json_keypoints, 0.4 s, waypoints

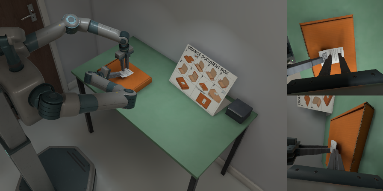R 670 1 875, 89 0 -47, -47 0 -89, 0. L 738 10 889, -1 0 -100, 100 1 -1, 27. Base. Camera -210 -1142 2223, 47 48 -74, 72 -70 1
{"right": {"points": [563.3, 1.0, 930.4, 674.2, 1.5, 883.5, 664.9, 1.4, 865.7]}, "left": {"points": [738.7, 9.8, 1008.6, 761.7, 10.2, 888.5, 714.4, 9.9, 888.8]}, "base": [0.0, 0.0, 0.000]}

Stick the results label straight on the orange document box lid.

{"right": {"points": [561.9, 1.2, 925.7, 672.7, 1.5, 878.6, 663.4, 1.5, 860.9]}, "left": {"points": [739.5, 2.7, 973.7, 763.0, 2.9, 853.7, 715.7, 3.1, 853.8]}, "base": [0.0, 0.3, 0.000]}
